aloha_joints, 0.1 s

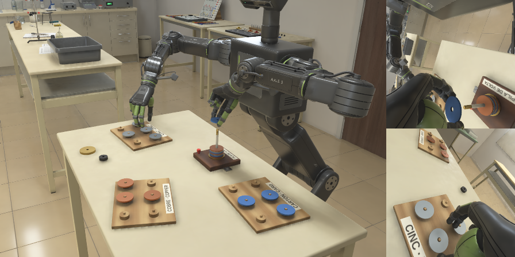R joints 96 68 -105 122 74 -44 21, 439 -204 58, 3 1 -100, 77 64 3, 55, tips 15 12 124, 24 82 125, 6 82 125, -10 41 66, -21 39 59. L joints 107 68 -94 144 105 -51 -44, 302 117 152, 43 -10 -90, 33 94 6, 42, tips 15 -18 125, 23 -74 126, 6 -75 126, -10 -41 65, -22 -40 58. Torso joints 409. Base. Camera 907 1089 605, -43 -81 -39, -89 46 0
[1.867, 1.194, -1.639, 2.506, 1.832, -0.888, -0.774, 0.43, 0.015, -0.018, 0.125, 0.023, -0.074, 0.126, 0.006, -0.075, 0.126, -0.010, -0.041, 0.065, -0.022, -0.040, 0.058, 1.678, 1.188, -1.829, 2.133, 1.285, -0.773, 0.364, 0.57, 0.015, 0.012, 0.124, 0.024, 0.082, 0.125, 0.006, 0.082, 0.125, -0.010, 0.041, 0.066, -0.021, 0.039, 0.059, 0.409, 0.000, 0.000, 0.000]

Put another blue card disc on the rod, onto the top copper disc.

[1.828, 1.197, -1.663, 2.508, 1.781, -0.865, -0.781, 0.41, 0.015, -0.020, 0.125, 0.023, -0.073, 0.126, 0.006, -0.073, 0.125, -0.010, -0.041, 0.064, -0.021, -0.040, 0.058, 1.678, 1.188, -1.829, 2.133, 1.285, -0.774, 0.364, 0.57, 0.015, 0.011, 0.124, 0.024, 0.081, 0.125, 0.006, 0.081, 0.125, -0.010, 0.041, 0.066, -0.022, 0.040, 0.059, 0.409, 0.000, 0.000, 0.000]
